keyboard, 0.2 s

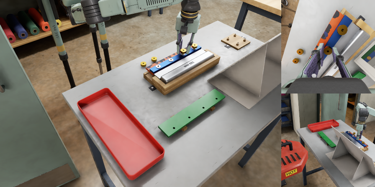R 176 529 762, 0 100 0, 93 0 -36, 24. Base. Camera 603, -1 73 69, 100 1 0

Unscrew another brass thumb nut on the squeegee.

> q26 x9
